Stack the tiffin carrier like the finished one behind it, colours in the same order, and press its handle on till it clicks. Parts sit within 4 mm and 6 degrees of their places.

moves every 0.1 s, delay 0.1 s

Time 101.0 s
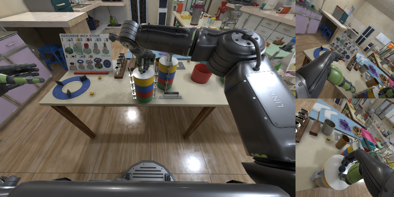C550 R495578367500600502548498588038t516519624i524571625m507571625r490542558l478541552e553530311 L407551319566532568573496432096t515512623i521394624m504394625r487393622l472396602e386605239

Rm500502500l500499504
Ri500501500r500500504
Rr500500502l500500502
Rr500500502
hold
Rl500500501
Rr500500501
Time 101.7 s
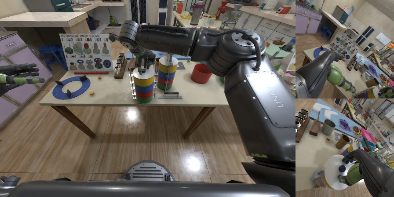C550 R495578367500600502548498588047t515516624i524577625m507577625r490540565l478540558e553530311 L407551318566532568573496432096t515512623i521394624m504394625r487393622l472396602e386605239

R501497499t500505500i500495500m500495500l501499501
R501487499
R501475499i500495500m500495500
R503464498t500501500i500499500m500499500
R507458498501499499500t500507499i500497499m499497499r500500499l500501499
R517455498503495498500t500502500i500499500m500498500r500500499l500501500e512477491
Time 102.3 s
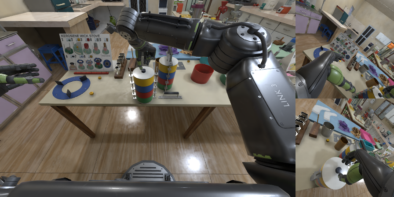C550 R496569367500600502548498588037t516520624i524572625m507572625r490540566l479539559e553526309 L407551318566532568573496432096t515512623i521394624m504394625r487393622l472396602e386605239

R527457498505492498500t500509499i500495500m500495499r500500498l500501499e527477490
R539467498507489497500t499498501i500501501m500501501r500500501l500500501e544485490
R548480497508487497500r500500501e556494489
R553492497509485497500e563502486
R553500497510485497500m500501500e564509482
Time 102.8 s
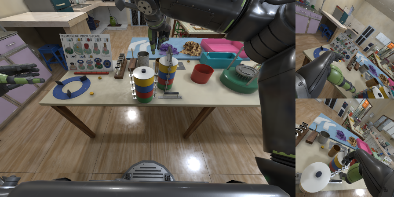C550 R512550367504599513533487594032t515524624i524570626m506571625r490540566l479539559e571517304 L407551319566532568573496432096t515512623i521394624m504394625r487393622l472396602e386605239

R550510497509485498500e562517480
R547519498508486498500e557523478
R540528498507489499500
R532535498506491500500
R522539499504494500500
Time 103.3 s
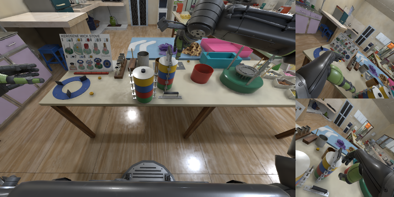C550 R537558367502596529507471595034t515522625i524571626m506571625r490540566l479539560e602527293 L407551319566532568573496432096t515512623i521394624m504394625r487393622l472396602e386605239

R514542500502496500500
R507543500501498500500e508520498
R503544500e504518501
R501543500e500519504
R501543500e501520503
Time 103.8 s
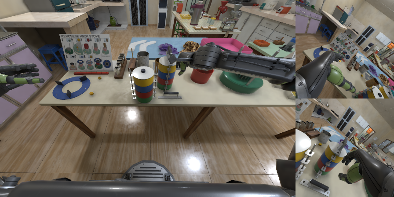C550 R544581367500594533500467594034t515522625i524571626m506571625r490540566l479539560e611540290 L407551319566532568573496432096t515512623i521394624m504394625r487393622l472396602e386605239

R501543500e499520504
R500543499e497521505
R500542499e496522505
R501541500e496522503
R500534500e498518502
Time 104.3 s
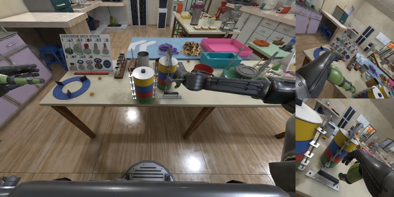C550 R544605367500594533500467594034t515522625i524571626m506571625r490540566l479539560e610552292 L407551319565532568573496432096t515512623i521394624m504394625r487393622l472396602e386605239

R500525499e497514502
R501514499e497507502
hold
hold
hold
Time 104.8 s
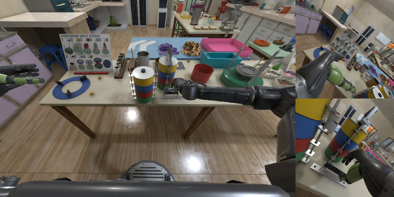C550 R544617367500594533500467594034t515522625i524571626m506571625r490540566l479539560e609557293 L407551319566532568573496432096t515512623i521394624m504394625r487393622l472396602e386605239

R501499500
hold
R500501499t500507500i500494500m500495500
R500507499
R500514500i500494500m500495500
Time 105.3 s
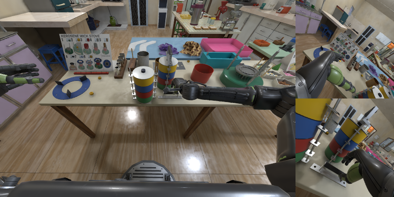C550 R544617367500594533500467594029t515525625i524569626m506569626r490540566l479539560e609557293 L407551319566532568573496432096t515512623i521394624m504394625r487393622l472396602e386605239

R501518500t500506500i500493500m500495500
R501516499t500505500i500494500m500495500
R501509499t500503500i500493500m500495500
R500502499t500499500i500497500m500494500
R500500499t500499499i500498499m500494500
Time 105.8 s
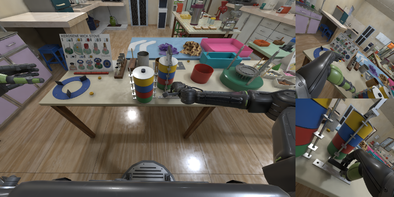C550 R544624367500594533500467594016t515531625i524561626m506562626r490540566l479539560e608562293 L407551319566532568573496432096t515512623i521394624m504394625r487393622l472396602e386605239

Rt501508498i499495498m500498499
Rt502517495i499492497m500496497r500500498l500500498
Rt503525492i498489496m499493495r500500497
Ri498488496m499491495l501500497
Rr500500497
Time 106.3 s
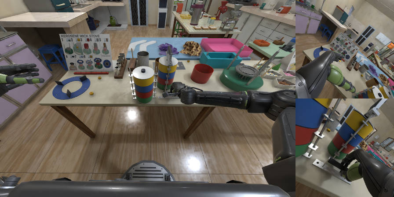C550 R544625367500594533500467594013t515533624i524559626m506560625r490540564l478539558e608562293 L407551319566532568573496432096t515512623i521394624m504394625r487393622l472396602e386605239

Rr500500497l501501498
R501497500l501500498
R501492500r500500497l500500498
R501488499
R500490499r500501497l500500498
R500494499
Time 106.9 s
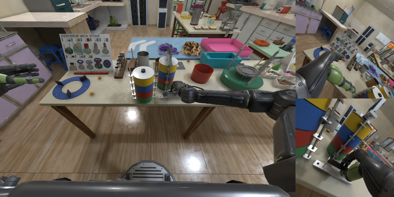C550 R544622367500594533500467594012t515533624i524559626m506560625r490540560l479540554e609561293 L407551319566532568573496432096t515512623i521394624m504394625r487393622l472396602e386605239

Rr500501498l500501498
hold
Rr499501498
hold
R501496500l500501499
R501484499e502491499
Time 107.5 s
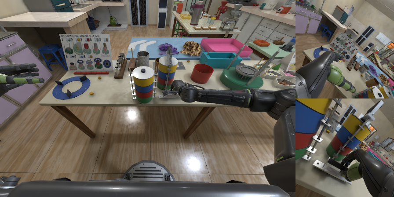C550 R544621367500594533500467594012t515533624i524559626m506560625r490542556l478541552e609560293 L407551319566532568573496432096t515512623i521394624m504394625r487393622l472396602e386605239

R501470499r500502499e504482498
R501456499e505476498
R500448498e506474495
R500443498e504472495
R500443499e503473495
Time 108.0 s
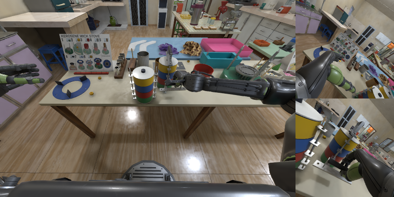C550 R544601367500594533500467594012t515533624i524559626m506560625r490543556l478542551e611551292 L407551319566532568573496432096t515512623i521394624m504394625r487393622l472396602e386605239

R501444499e501473495
R501443499e500474495
R500444499e499474495
R498445498e496476497
R491445499e490475501
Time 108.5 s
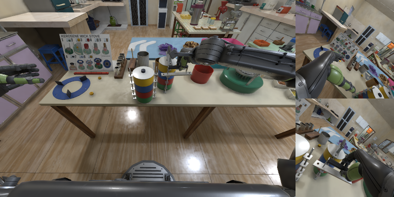C550 R543571367500594533500467594012t515533624i524559626m506560625r490543556l478542551e611537289 L407551319566532568573496432096t515512623i521394624m504394625r487393622l472396602e386605239

R482448499500499501500e484474505
R469457500500498501500
R459468500500498501500
R451482500499497501500
R447491500499497502500e461487519
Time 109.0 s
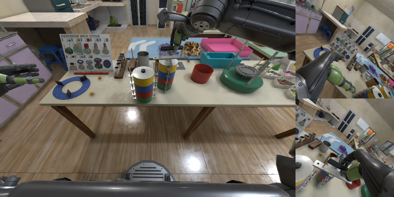C550 R528548367498594533498467594012t515533624i524559626m506560625r490543556l478542551e600524294 L407551319565532568573496432096t515512623i521394624m504394625r487393622l472396602e386605239

R446497500500497502500e459490518
R449502500500498502500e460495517
R457513500500498501500e467502515
R468523500500498501500e476507512
R483526500
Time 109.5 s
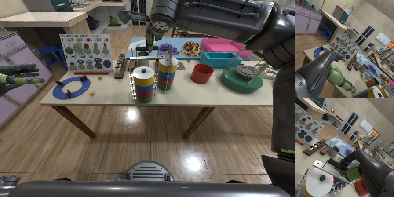C550 R501551368495595531494468595012t515533624i524559626m506560625r490543556l478542551e580520303 L407551319565532568573496432096t515512623i521394624m504394625r487393622l472396602e386605239

R495523499
R500514499
hold
hold
hold
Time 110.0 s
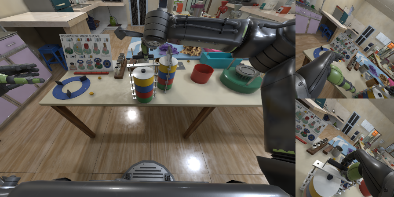C550 R498560368494595531494468595012t515533624i524559626m506560625r490543556l478542551e576525306 L407551318565532568573496432096t515512623i521394624m504394625r487393622l472396602e386605239

R501503498499500501500
R501508498
R501508498
R501506499
R501505499i497487496m500492497
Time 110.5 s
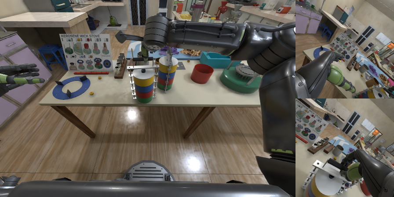C550 R498563367493595530494469595012t515533624i524559626m506560625r490543556l478542551e577526306 L407551319566532568573496432096t515512623i521394624m504394625r487393622l472396602e386605239

R501505499
R501505499
R501504499
R501502499
R501502499
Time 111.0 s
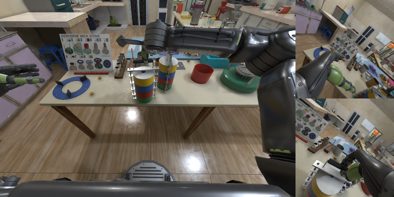C550 R498566367493595531494469595012t514533624i524559626m506560625r490543556l478542551e577528307 L407551319566532568573496432096t515512623i521394624m504394625r487393622l472396602e386605239

hold
hold
R501499499500500500500
hold
hold
hold
R501499499
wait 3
Rt503516495i499491497m500494498
Rt501505499i500497499m500498499
Rt500499500i500501500m500501500
Rt500497500i499503500m500503500
Rt500496500i499504500m500505500
Rm500504500
Rt500499500i500505500m500501500r500499502l500499501
Ri500503500r500498504l501498503
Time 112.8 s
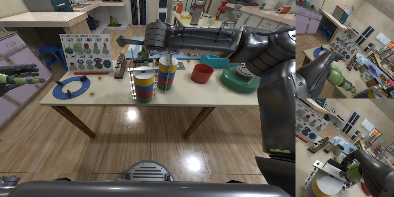C550 R498566367493595531494469595021t514528625i523563626m507565625r490543556l478542551e577528307 L407551319566532568573496432096t515512623i521394624m504394625r487393622l472396602e386605239

R501498499t501501500i500501499m500499500r500496505l501498506
R500496499498499499500r500498506l500500504
R498493498496499498500r500499503l500500502
R496493498496499498500r500500502l500500502
R495494497495499497500r500500502
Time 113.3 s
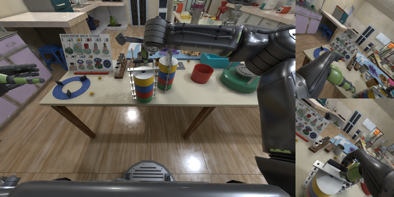C550 R497564367494596528493472596021t515529625i523565625m507565625r490540562l478540556e576527307 L407551319566532568573496432096t515512623i521394624m504394625r487393622l472396602e386605239

R496495498495499497500
R496495498496499497500r500500502l500500502
Rr500500502
Rl501500501
hold
